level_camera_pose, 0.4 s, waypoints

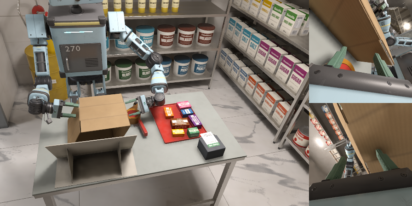R -403 943 1099, 93 29 24, -31 95 8, 80. L -101 1005 1217, -94 24 -23, -34 -66 67, 71. Base. Camera 1124, 4 61 79, 100 -6 0
R399736525593529524469595508080 L475751554406524477466434567071 B500500500

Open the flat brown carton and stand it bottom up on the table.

R387744518597500525489591541065 L468749544404509475484405527065
